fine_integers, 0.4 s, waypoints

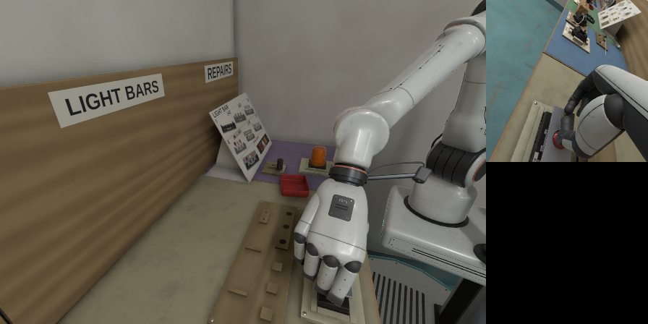R 257 521 68, 0 -1 -100, -9 100 -1, 0, tips 24 53 155, 26 81 157, 9 61 105, -14 57 93, -31 55 85. Base. Camera 239 851 471, 50 -74 -45, -83 -56 0
25666,52126,6819,1445,-31371,121,0,2434,5271,15451,2572,8085,15716,922,6134,10504,-1397,5740,9347,-3052,5507,8476,0,0,0

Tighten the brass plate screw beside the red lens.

25789,52007,6745,-1119,-31405,12,0,2529,6010,15207,2746,7147,15344,920,6140,10411,-1397,5739,9247,-2952,5607,8276,0,7,0
